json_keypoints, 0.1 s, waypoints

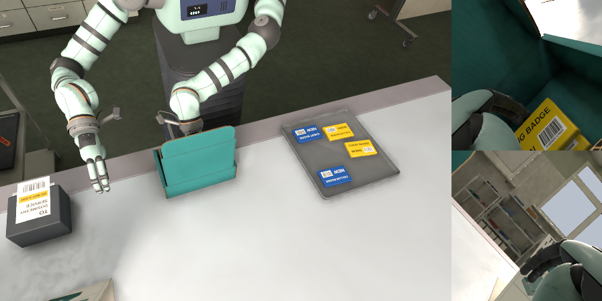R 610 -413 949, 53 0 -85, 85 0 53, 43, tips 13 12 104, 18 67 105, 3 68 105. L 538 -188 803, 0 0 -100, -100 -1 0, 70, tips 12 4 104, 18 -79 105, 4 -79 105. Base. Camera 1017 -295 1541, -55 23 -81, 35 94 3
{"right": {"points": [546.2, -412.7, 1050.7, 583.0, -412.6, 932.2, 636.6, -412.8, 965.7], "thumb": [12.9, 11.6, 104.2], "index": [17.9, 67.3, 105.3], "middle": [3.5, 67.6, 105.0]}, "left": {"points": [537.7, -188.5, 922.5, 492.6, -188.7, 802.6, 582.5, -188.2, 802.5], "thumb": [12.2, 3.6, 104.1], "index": [17.9, -78.9, 105.4], "middle": [3.7, -78.7, 105.5]}, "base": [0.0, 0.0, 0.000]}

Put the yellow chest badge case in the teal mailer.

{"right": {"points": [546.4, -412.2, 1051.3, 582.7, -412.2, 932.6, 636.6, -411.8, 966.0], "thumb": [13.1, 11.3, 104.2], "index": [17.9, 67.7, 105.3], "middle": [3.4, 66.8, 105.0]}, "left": {"points": [537.6, -188.5, 922.9, 493.9, -188.6, 802.9, 581.2, -188.1, 802.9], "thumb": [12.2, 0.5, 104.1], "index": [17.8, -79.2, 105.3], "middle": [3.7, -78.4, 105.5]}, "base": [0.2, 0.9, 0.000]}
